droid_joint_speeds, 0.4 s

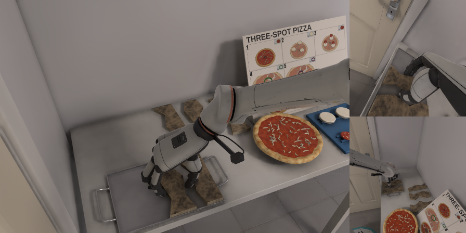R joints 18 13 115 40 45 -103, 605 -51 26, 2 -1 -100, 81 58 1, 59, tips 22 27 177, 34 103 178, 9 112 178, -14 59 80, -31 59 73. Torso joints 442. Base. Camera 403 384 726, 31 -67 -68, -91 -41 -1

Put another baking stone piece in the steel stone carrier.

[0.00, 0.00, 0.00, 0.00, 0.00, 0.00, 0.46, 0.000, -0.013, 0.000, 0.000, 0.010, 0.000, 0.000, -0.008, 0.000, 0.000, -0.005, 0.016, 0.002, -0.006, 0.021, 0.000, 0.000, 0.000, 0.000]
